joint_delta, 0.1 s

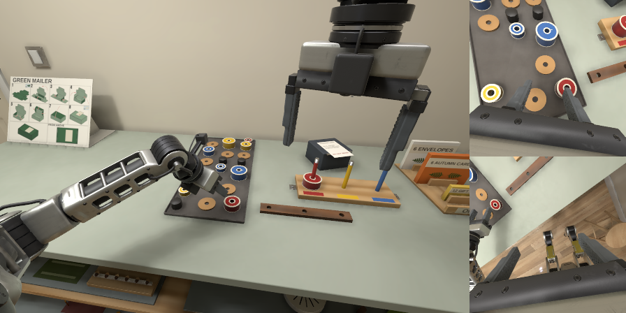R joints 125 0 -94 70 -56 98 -108, 398 64 321, 0 0 -100, 0 -100 0, 110. L joints 18 58 -15 112 -130 72 22, 496 343 66, 59 -7 -80, -10 -99 1, 59. Torso joints 357. Base. Head 31 31. Camera 117 47 454, 74 44 -51, 52 -86 0

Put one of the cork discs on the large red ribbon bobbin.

R500500500500500500499500 L439539538510520471501500
